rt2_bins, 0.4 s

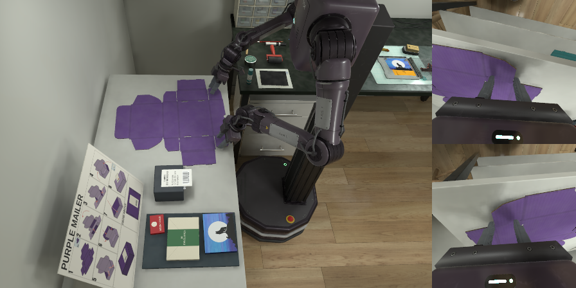R 413 -196 28, 40 18 -90, -16 98 13, 42. L 358 127 28, 43 -4 -90, -17 98 -13, 42. Base. Camera 394 1023 1157, -1 -61 -79, -100 -5 5

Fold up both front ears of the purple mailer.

0 126 140 156 161 134 129 163 129 116 156 96 122 129 163 128 128 128
